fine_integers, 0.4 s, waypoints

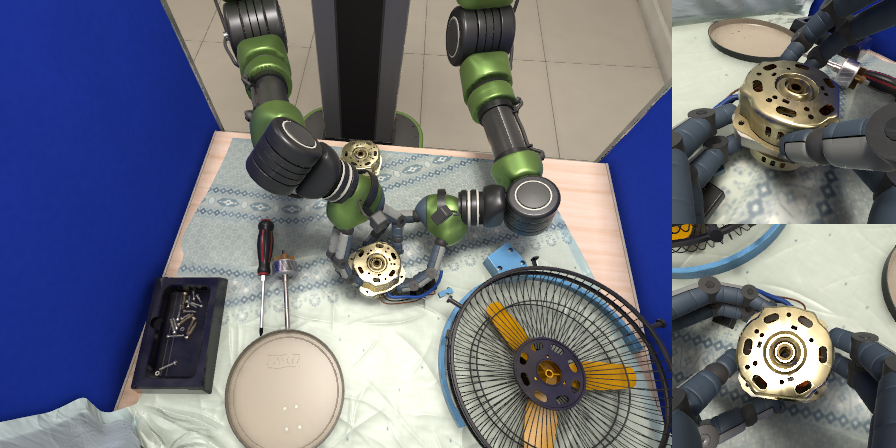R 620 103 64, 43 34 -83, 67 -74 4, 70, tips 0 -43 145, 12 44 147, -12 43 147. L 611 125 36, 61 -68 -40, -72 -69 9, 69, tips 0 46 145, 12 -45 147, -12 -35 146. Camera 851 97 641, -45 -10 -89, -14 99 -4
62021,10314,6354,-26614,-10376,-8228,7021,0,-4348,14517,1152,4418,14681,-1151,4348,14667,61100,12464,3639,21242,-8281,13269,6926,0,4614,14481,1152,-4513,14663,-1151,-3530,14623

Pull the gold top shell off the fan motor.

62334,10060,8799,-26537,-10383,-8371,5534,0,-405,13409,1151,1108,14054,-1151,1033,13951,61002,12577,2932,21298,-8253,13135,5365,0,612,13426,1152,-1173,13977,-1152,-394,13720
